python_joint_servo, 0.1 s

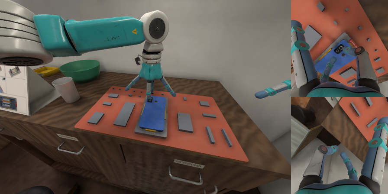R joints 50 66 -50 117 79 -93 57, 401 -298 146, 1 0 -100, 100 2 1, 12, tips 0 -13 123, 96 0 108, 0 12 123, -96 0 109. L joints 60 20 -57 79 -120 95 64, 476 70 69, 1 0 -100, 100 3 1, 28, tips 0 21 123, 96 0 109, 0 -21 123, -91 0 113. Torso joints 608. Base. Camera 161 19 291, 78 18 -60, 22 -98 0
right.servo_j([0.879, 1.145, -0.876, 2.037, 1.382, -1.616, 0.992])
right.gripper.move(0.012)
right.move_thumb(0.000, -0.013, 0.123)
right.move_index(0.096, 0.000, 0.108)
right.move_middle(0.000, 0.012, 0.123)
right.move_ring(-0.096, 0.000, 0.109)
left.servo_j([1.045, 0.349, -0.994, 1.383, -2.095, 1.659, 1.111])
left.gripper.move(0.028)
left.move_thumb(0.000, 0.021, 0.123)
left.move_index(0.096, 0.000, 0.109)
left.move_middle(0.000, -0.021, 0.123)
left.move_ring(-0.091, 0.000, 0.113)
torso.move(0.608)
base.move(0.000, 0.000, 0.000)

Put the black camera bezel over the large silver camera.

right.move_index(0.097, 0.000, 0.108)
right.move_middle(0.000, 0.013, 0.123)
right.move_ring(-0.096, 0.000, 0.110)
left.servo_j([1.049, 0.351, -0.991, 1.389, -2.089, 1.667, 1.114])
left.gripper.move(0.029)
left.move_index(0.096, 0.000, 0.108)
left.move_middle(0.000, -0.022, 0.123)
left.move_ring(-0.094, 0.000, 0.110)
